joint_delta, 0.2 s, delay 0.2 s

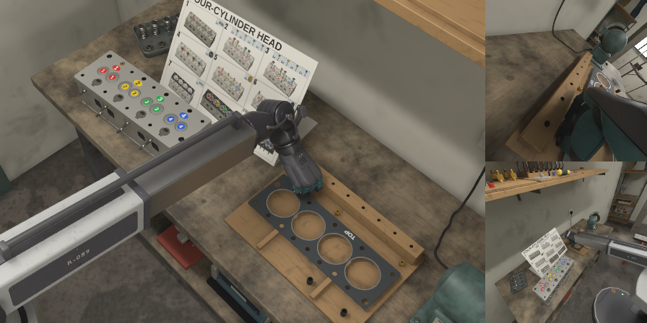R joints -13 80 269 -31 -80 94, 807 90 17, -2 11 -99, 26 -96 -11, 0, tips 18 37 104, 20 56 104, 7 33 81, -8 30 73, -17 31 64. Torso joints 708. Base. Camera 266 -555 1274, 29 51 -81, 87 -50 0

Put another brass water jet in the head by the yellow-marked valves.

R499505499500498494500t500503498i500497498m500499496r500499496l501500497
